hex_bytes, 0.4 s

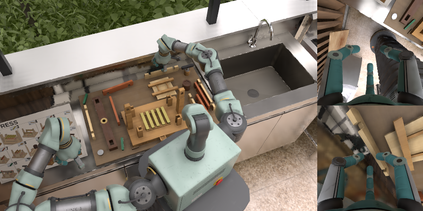R 20 1269 1172, -8 97 23, -65 12 -75, 34, tips 0 -25 147, 22 12 146, -22 12 146. L -325 1044 467, 0 100 0, 23 0 97, 56, tips 0 35 147, 31 -18 147, -31 -18 147. Base. Camera 1352, 0 82 57, 100 0 0

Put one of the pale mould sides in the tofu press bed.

84082D8D180680881BCA78008417F37D57F27FF8387F27FE8008008008008008009B8800800800800800800800800800800800800
